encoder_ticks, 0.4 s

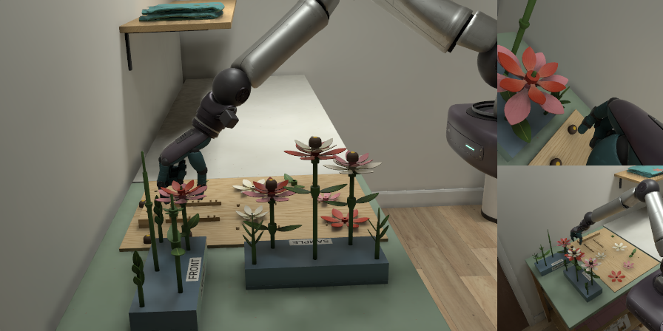R joints 25 62 41 79 -64 20 30, 708 43 108, 0 2 -100, 97 23 1, 31, tips 15 15 124, 15 79 125, 6 43 74, -10 40 66, -22 39 59. Torso joints 711. Base. Camera 572 1075 532, 0 -94 -33, -100 1 -4
2331,2749,2510,2948,1320,2272,2387,31,15,15,124,15,79,125,6,43,74,-10,40,66,-22,39,59,711,0,0,2048

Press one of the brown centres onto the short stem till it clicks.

2362,2847,2542,2908,1291,2258,2268,31,15,15,125,15,79,125,6,43,74,-10,40,66,-21,39,59,711,0,0,2048
